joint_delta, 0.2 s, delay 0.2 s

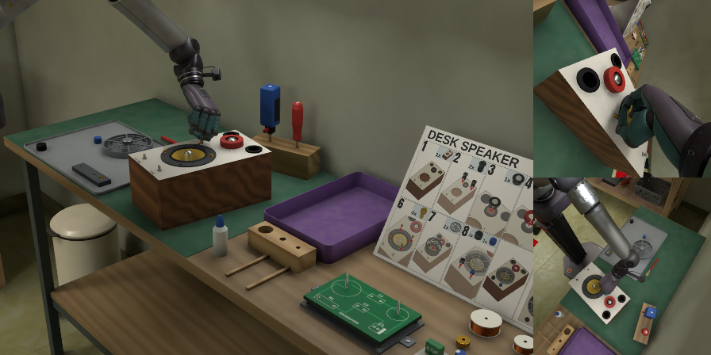R joints 6 68 0 67 134 -68 -79, 572 -180 139, -38 -6 -92, 5 -100 4, 0, tips 17 40 106, 19 52 108, 7 44 73, -10 40 64, -21 39 58. Torso joints 886. Base. Camera -424 -1495 821, 62 66 -43, 73 -68 1

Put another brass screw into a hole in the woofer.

R500500500500500500500504t500492501i498510500m499500501r500500501l500500501 B500500500
